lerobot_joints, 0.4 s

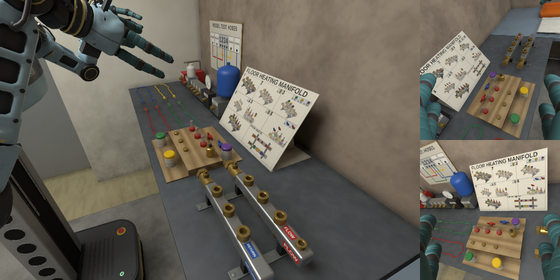R joints 11 51 28 142 80 -84 122, 430 -243 431, 74 47 -49, 32 -87 -36, 112, tips 19 -66 131, 19 66 131, -19 66 131, -19 -66 131. L joints 25 40 14 142 -93 89 -102, 398 155 449, 54 -72 -44, -84 -49 -24, 112, tips 19 66 131, 19 -66 131, -19 -66 131, -19 66 131. Torso joints 764. Base. Camera 390 -765 514, 27 80 -54, 94 -34 -4
{"right_j1.pos": 10.5, "right_j2.pos": 50.7, "right_j3.pos": 27.9, "right_j4.pos": 142.0, "right_j5.pos": 80.1, "right_j6.pos": -83.9, "right_j7.pos": 122.5, "right_grip.pos": 100, "right_thumb_x.pos": 18.6, "right_thumb_y.pos": -65.8, "right_thumb_z.pos": 131.2, "right_index_x.pos": 18.6, "right_index_y.pos": 65.7, "right_index_z.pos": 131.2, "right_middle_x.pos": -18.6, "right_middle_y.pos": 65.7, "right_middle_z.pos": 131.2, "right_ring_x.pos": -18.6, "right_ring_y.pos": -65.7, "right_ring_z.pos": 131.2, "left_j1.pos": 25.4, "left_j2.pos": 39.8, "left_j3.pos": 14.4, "left_j4.pos": 142.5, "left_j5.pos": -93.4, "left_j6.pos": 88.9, "left_j7.pos": -102.3, "left_grip.pos": 100, "left_thumb_x.pos": 18.6, "left_thumb_y.pos": 66.1, "left_thumb_z.pos": 131.0, "left_index_x.pos": 18.6, "left_index_y.pos": -66.2, "left_index_z.pos": 131.0, "left_middle_x.pos": -18.6, "left_middle_y.pos": -66.2, "left_middle_z.pos": 131.0, "left_ring_x.pos": -18.6, "left_ring_y.pos": 66.2, "left_ring_z.pos": 131.0, "t1.pos": 764.3, "forward.pos": 0.0, "left.pos": 0.0, "turn_left.pos": 0.0}

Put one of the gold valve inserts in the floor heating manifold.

{"right_j1.pos": 10.4, "right_j2.pos": 50.6, "right_j3.pos": 28.2, "right_j4.pos": 142.3, "right_j5.pos": 80.2, "right_j6.pos": -84.1, "right_j7.pos": 122.6, "right_grip.pos": 100, "right_thumb_x.pos": 18.6, "right_thumb_y.pos": -65.8, "right_thumb_z.pos": 131.2, "right_index_x.pos": 18.6, "right_index_y.pos": 65.7, "right_index_z.pos": 131.2, "right_middle_x.pos": -18.6, "right_middle_y.pos": 65.7, "right_middle_z.pos": 131.2, "right_ring_x.pos": -18.6, "right_ring_y.pos": -65.7, "right_ring_z.pos": 131.2, "left_j1.pos": 25.2, "left_j2.pos": 39.8, "left_j3.pos": 14.8, "left_j4.pos": 142.8, "left_j5.pos": -93.2, "left_j6.pos": 89.0, "left_j7.pos": -102.2, "left_grip.pos": 100, "left_thumb_x.pos": 18.6, "left_thumb_y.pos": 66.1, "left_thumb_z.pos": 131.0, "left_index_x.pos": 18.6, "left_index_y.pos": -66.2, "left_index_z.pos": 131.0, "left_middle_x.pos": -18.6, "left_middle_y.pos": -66.2, "left_middle_z.pos": 131.0, "left_ring_x.pos": -18.6, "left_ring_y.pos": 66.2, "left_ring_z.pos": 131.0, "t1.pos": 764.3, "forward.pos": -5.1, "left.pos": -2.3, "turn_left.pos": 1.3}
